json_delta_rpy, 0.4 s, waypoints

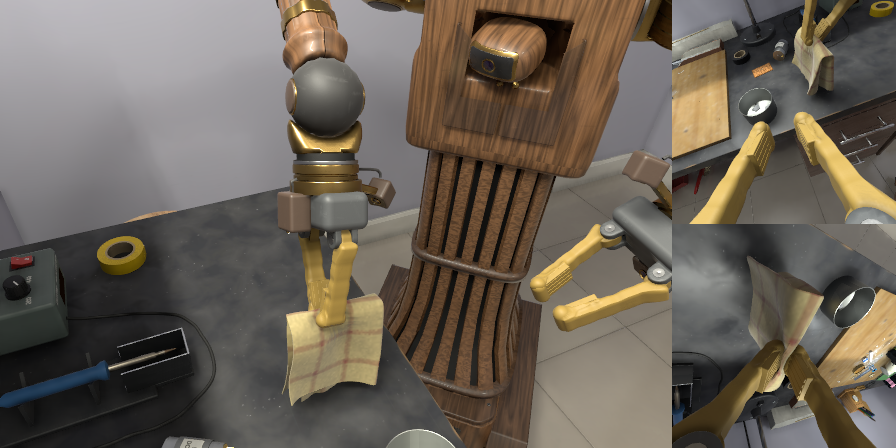R 661 -107 867, 45 20 -87, 54 72 44, 3. L 596 103 904, 52 -70 -50, -80 -60 0, 22. Camera 997 23 1261, -74 -27 -62, -36 93 2

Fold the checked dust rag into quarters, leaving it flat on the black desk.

{"right": {"position": {"x": 8.7, "y": 9.4, "z": -1.7}, "rotation": {"roll": 2.7, "pitch": 0.1, "yaw": -7.8}, "grip": 0.05}, "left": {"position": {"x": 0.0, "y": 0.1, "z": -0.1}}}
